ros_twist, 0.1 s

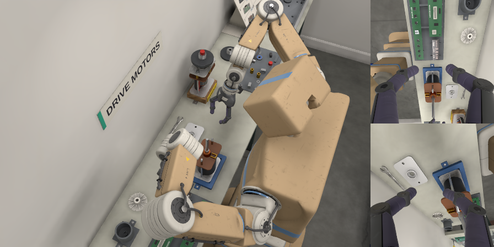R 314 -178 186, 16 29 -95, -87 49 0, 45, tips 0 -35 146, 0 26 147. L 295 217 317, 0 0 -100, 100 1 0, 46, tips 0 31 146, 0 -31 146. Base. Camera 22 613 1388, 28 -49 -83, -89 -44 -4

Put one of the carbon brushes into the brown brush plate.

right_twist: {linear: {x: 0.034, y: -0.264, z: -0.041}, angular: {x: -0.09, y: 0.08, z: -1.26}}
right_gripper: {position: 0.033}
right_thumb: {thumb_x: 0.000, thumb_y: 0.000, thumb_z: 0.000}
right_index: {index_x: 0.000, index_y: 0.000, index_z: 0.000}
left_twist: {linear: {x: 0.000, y: 0.000, z: 0.000}, angular: {x: 0.00, y: 0.00, z: 0.00}}
left_gripper: {position: 0.046}
left_thumb: {thumb_x: 0.000, thumb_y: 0.000, thumb_z: 0.000}
left_index: {index_x: 0.000, index_y: 0.000, index_z: 0.000}
cmd_vel: {linear: {x: 0.000, y: 0.000}, angular: {z: 0.00}}
